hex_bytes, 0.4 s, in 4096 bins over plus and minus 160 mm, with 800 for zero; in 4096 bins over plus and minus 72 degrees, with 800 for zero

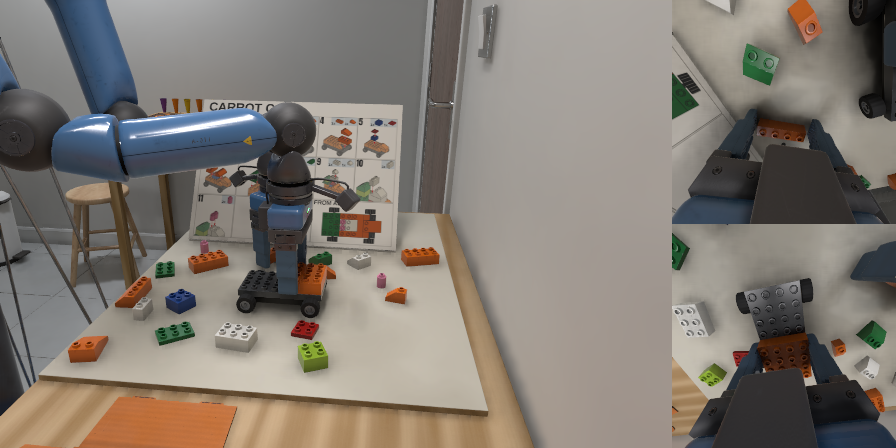R -62 341 664, 1 100 0, 11 0 99, 63. L -100 373 816, 0 100 0, -63 0 -78, 74. Base. Camera 396, 1 36 93, 100 -1 0

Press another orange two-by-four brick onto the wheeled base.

8008008008008008006F180F7EF80780080080036C800800800
